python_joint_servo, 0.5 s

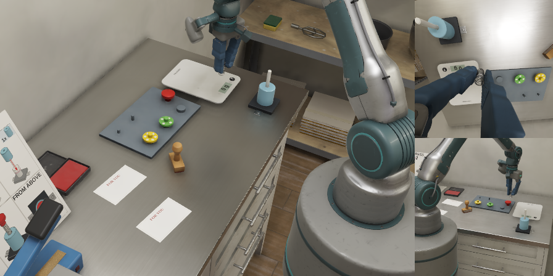R joints 7 38 93 0 49 -8, 617 -75 1077, 0 0 -100, 0 100 0, 16. Torso joints 318. Camera -330 865 1965, 54 -52 -66, -65 -76 7
arm.servo_j([0.129, 0.655, 1.626, 0.003, 0.859, -0.134])
arm.gripper.move(0.016)
torso.move(0.318)

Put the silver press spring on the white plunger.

arm.servo_j([0.332, 0.595, 1.700, 0.002, 0.847, -0.337])
arm.gripper.move(0.010)
